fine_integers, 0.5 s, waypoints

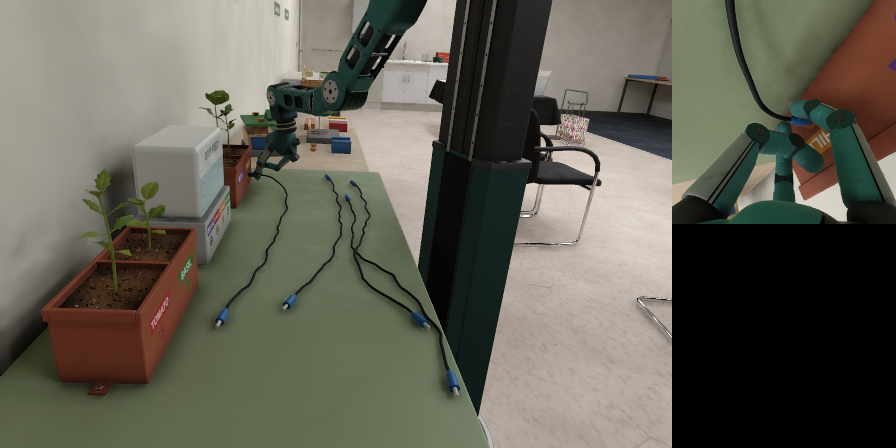R 295 -453 39, 46 -20 -86, 83 -25 50, 26, tips 0 29 104, 15 9 154, -15 9 153. Base. Camera 569 896 434, -33 -87 -37, -94 34 5
29530,-45262,3867,21496,15702,3635,2602,0,2928,10426,1521,878,15390,-1480,854,15310,0,0,0

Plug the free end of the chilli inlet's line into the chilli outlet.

29560,-45235,3869,21520,15742,3692,3902,0,2957,10554,2333,1343,15264,-2313,1331,15248,5,0,2
